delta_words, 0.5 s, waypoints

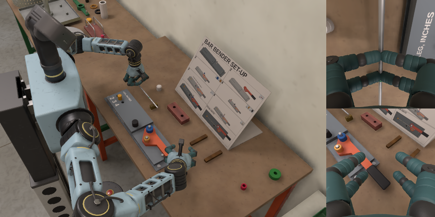R 70 981 683, 13 57 81, 99 0 -17, 47, tips 19 -32 131, 19 31 131, -19 30 131, -19 -31 131. L -132 1091 1180, 1 100 0, -85 0 -53, 0, tips 19 6 107, 19 -6 107, -19 -6 107, -19 6 107. Base. Camera 1145, 0 73 68, 100 0 0

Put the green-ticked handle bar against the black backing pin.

R near 1 close 1t500500500i500500500m500500500r500500500 L left 7 up 17 near 164 tipaway 0t500488490i500517483m500517483r500482483
